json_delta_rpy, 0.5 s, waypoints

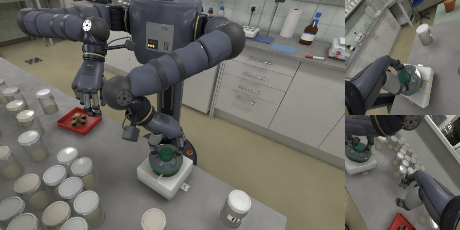R 530 -52 168, 0 0 -100, 99 17 0, 35, tips 15 21 124, 24 72 125, 6 72 125, -10 41 66, -21 39 59. L 588 182 109, 0 0 -100, 44 -90 0, 34, tips 15 -20 125, 24 -69 126, 7 -70 126, -10 -41 66, -21 -39 59. Base. Camera 931 272 535, -76 -18 -63, -27 96 5

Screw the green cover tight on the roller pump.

{"right": {"position": {"x": 0.1, "y": -0.2, "z": -0.1}, "thumb": {"thumb_x": 0.2, "thumb_y": -0.7, "thumb_z": 0.0}, "index": {"index_x": 0.0, "index_y": -0.5, "index_z": 0.0}, "middle": {"middle_x": 0.0, "middle_y": -0.2, "middle_z": 0.0}, "little": {"little_x": 0.3, "little_y": -0.1, "little_z": -0.1}}, "left": {"position": {"x": 0.7, "y": -0.2, "z": 0.1}, "rotation": {"roll": 0.0, "pitch": 0.0, "yaw": -6.8}, "grip": 0.16, "thumb": {"thumb_x": 5.1, "thumb_y": -47.1, "thumb_z": -20.8}, "index": {"index_x": -2.6, "index_y": 23.7, "index_z": -8.5}, "middle": {"middle_x": -1.6, "middle_y": 22.6, "middle_z": -9.9}, "ring": {"ring_x": 0.0, "ring_y": 0.0, "ring_z": -4.6}, "little": {"little_x": 1.0, "little_y": -0.5, "little_z": -4.0}}, "base": {"forward": -0.1, "left": 0.0, "turn_left": 0.0}}
